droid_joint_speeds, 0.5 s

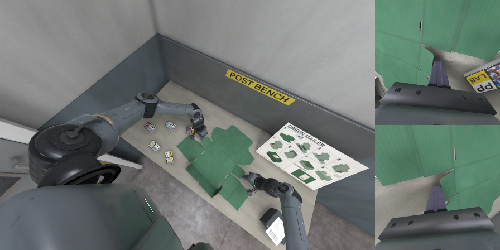R joints 44 25 -70 45 -56 -4 92, 496 -188 35, -2 37 -93, -5 93 37, 0. L joints 44 32 -79 60 -48 -3 108, 474 188 37, 2 -37 -93, -5 93 -37, 0. Torso joints 632. Base. Camera 199 45 941, 26 30 -92, 76 -65 0

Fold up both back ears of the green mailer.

[-0.01, -0.01, 0.08, 0.33, -0.08, -0.23, 0.26, 0.99, 0.03, -0.07, 0.07, 0.20, -0.11, -0.20, 0.20, 1.00, 0.000, 0.000, 0.000, 0.000]
